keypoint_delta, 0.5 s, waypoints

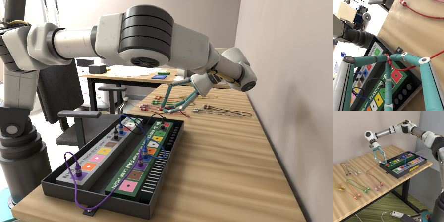R 0 260 712, -76 63 19, 61 78 -15, 9, tips 0 -10 198, 9 6 198, -10 6 199. Base. Camera 346, 1 36 93, 100 -2 0

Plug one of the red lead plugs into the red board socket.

R422414498655608462659568461t500511496i483492493m518490492 B500500500
